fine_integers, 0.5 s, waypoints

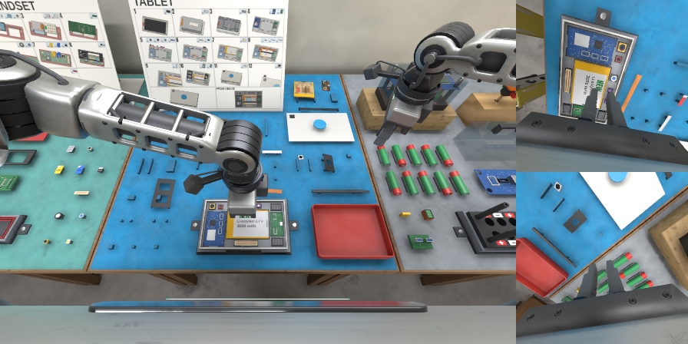R 461 -290 112, 0 0 -100, 89 -46 0, 18. L 310 27 56, 0 0 -100, 100 0 0, 17. Base. Head 0 58. Camera 108 0 520, 53 0 -85, 0 -100 0
46069,-28962,11200,-26784,-16338,-18,1800,30975,2683,5604,-22237,-22178,-13,1712,0,0,0,0,10131

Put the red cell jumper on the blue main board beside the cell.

46090,-28952,11186,-26781,-16338,-7,1800,49554,4438,6430,-22236,-22208,-17,1712,0,5,2,-2,10112
